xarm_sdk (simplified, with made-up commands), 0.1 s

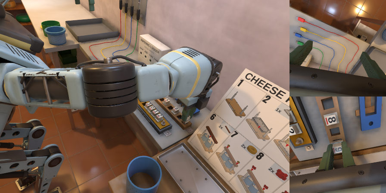R 528 -582 50, 0 1 -100, 98 -20 0, 19. L 498 32 288, 0 0 -100, 0 100 0, 110. Base. Camera 71 -757 506, 58 50 -64, 71 -70 10
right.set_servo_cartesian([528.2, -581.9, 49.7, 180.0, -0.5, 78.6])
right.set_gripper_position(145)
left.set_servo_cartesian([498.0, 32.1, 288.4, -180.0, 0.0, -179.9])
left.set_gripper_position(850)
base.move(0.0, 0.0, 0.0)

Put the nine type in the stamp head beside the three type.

right.set_servo_cartesian([520.8, -559.9, 77.9, 180.1, -0.5, 78.6])
right.set_gripper_position(0)
left.set_servo_cartesian([497.8, 32.3, 288.5, -180.0, 0.0, -179.9])
base.move(-0.2, 0.2, 0.0)
